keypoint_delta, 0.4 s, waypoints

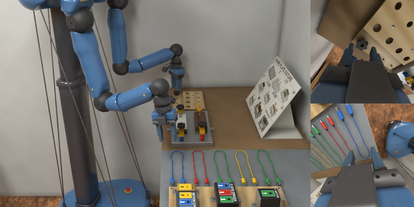R 25 825 1369, 12 99 -7, -96 13 25, 47. L 94 903 2065, 0 100 0, 47 0 -88, 48. Base. Camera 964, -1 44 90, 100 3 0

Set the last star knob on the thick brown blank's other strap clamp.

R500500500 L500533501 B500500500
